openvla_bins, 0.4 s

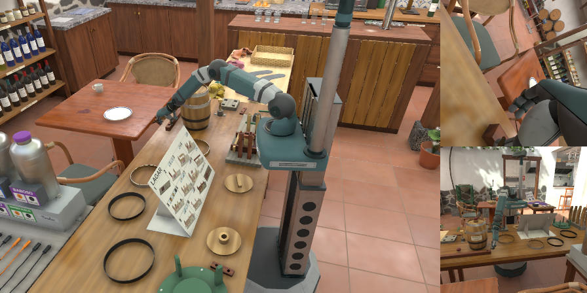R -321 -142 1911, 7 56 83, -98 -12 17, 47, tips 16 16 124, 21 78 126, 4 78 126. Base. Camera 1049, 0 -82 -57

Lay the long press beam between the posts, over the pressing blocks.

132 130 154 130 133 132 126 128 128 128 128 128 128 128 128 128 128 128 128
